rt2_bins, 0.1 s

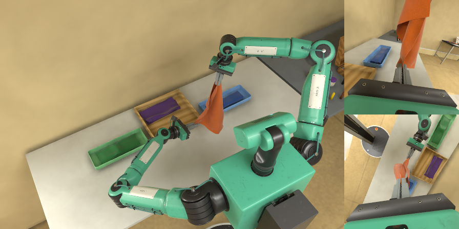R 547 -137 504, -1 14 -99, 78 62 8, 2. L 574 -39 203, 6 -98 -20, -100 -6 1, 2. Base. Camera -326 536 1566, 58 -28 -77, -46 -89 -2

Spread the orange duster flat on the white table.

0 129 125 125 135 129 122 255 128 135 129 136 129 127 255 128 128 128
